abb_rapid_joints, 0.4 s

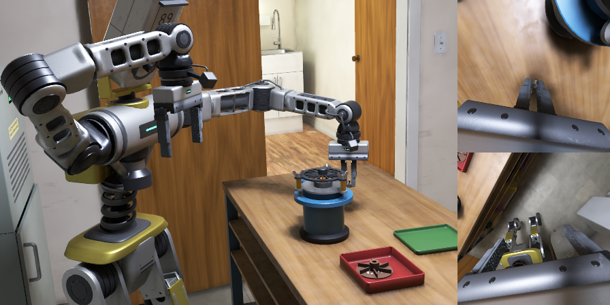R joints 143 48 -104 119 -47 97 -111, 296 -171 1224, 0 0 -100, 0 -100 0, 110. L joints 86 69 -93 80 -91 83 -68, 462 458 961, 0 0 -100, -98 -19 0, 13. Torso joints 460. Base. Camera 910 -1142 1497, -45 86 -25, 89 45 -6
T_ROB_R: MoveAbsJ [143.4,48.1,-103.8,118.7,-46.6,97.3,-110.9], vmax, fine, tool0;
T_ROB_R: g_MoveTo 110.0;
T_ROB_L: MoveAbsJ [86.1,68.7,-93.1,79.7,-90.5,83.0,-68.1], vmax, fine, tool0;
T_ROB_L: g_MoveTo 12.6;
Set_torso [460.0];
Set_base [0.0,0.0,0.0];

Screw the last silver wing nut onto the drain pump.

T_ROB_R: MoveAbsJ [143.3,48.2,-103.8,118.9,-46.7,97.1,-110.9], vmax, fine, tool0;
T_ROB_L: MoveAbsJ [95.2,70.0,-91.0,90.2,-88.4,93.6,-9.9], vmax, fine, tool0;
T_ROB_L: g_MoveTo 0.3;
Set_torso [461.3];
